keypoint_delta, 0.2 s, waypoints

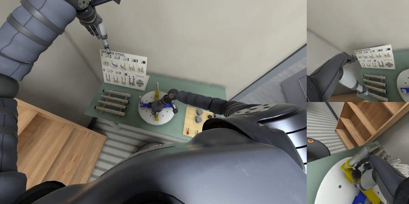R 27 734 300, 0 100 0, -97 0 -25, 20, tips 8 22 124, 23 71 125, 6 45 69, -10 41 62, -22 40 56. L -211 280 447, 0 100 0, 34 0 -94, 96, tips 15 12 123, 21 -106 124, 4 -106 125, -13 -107 122, -28 -104 102. Base. Head -20 62. Camera 820, 0 88 47, 100 0 0

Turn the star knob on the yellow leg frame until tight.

R500499501480501494519501504t499521499i503479496m500500499r500500500l500500500 L500499500 B500500500 E501500
